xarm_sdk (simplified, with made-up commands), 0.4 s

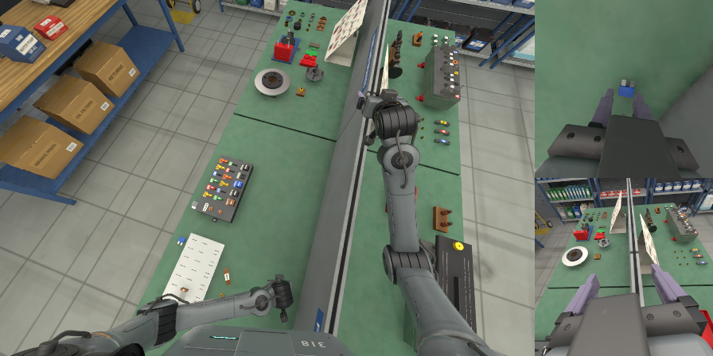R 684 -314 511, 85 -19 -49, -16 -98 9, 94. L 85 -50 39, 0 0 -100, 2 -100 0, 37. Base. Camera 216 3 974, 36 2 -93, 6 -100 0
right.set_servo_cartesian([683.8, -314.1, 510.8, 169.1, -60.1, 0.1])
right.set_gripper_position(850)
left.set_servo_cartesian([84.7, -50.0, 39.0, -179.8, 0.2, 1.0])
left.set_gripper_position(332)
base.move(0.0, 0.0, 0.0)

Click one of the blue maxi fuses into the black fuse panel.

right.set_servo_cartesian([683.8, -314.3, 511.0, 169.1, -60.1, 0.1])
left.set_servo_cartesian([86.9, -54.7, 20.3, -179.9, 0.2, 1.0])
base.move(-0.1, 0.1, 0.0)
